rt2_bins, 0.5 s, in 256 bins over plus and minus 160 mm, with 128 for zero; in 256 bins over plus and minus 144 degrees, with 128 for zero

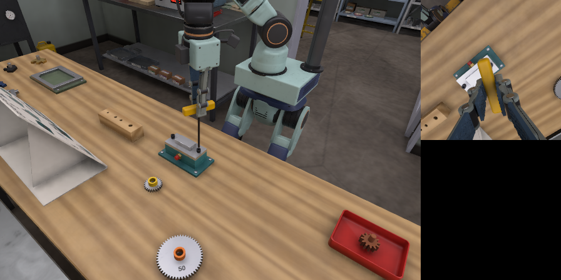R 501 47 215, 1 1 -100, 40 92 1, 17. Base. Camera 964 439 596, -62 -47 -63, -62 78 3

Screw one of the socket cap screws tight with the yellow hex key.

0 128 128 118 128 128 110 254 128 128 128
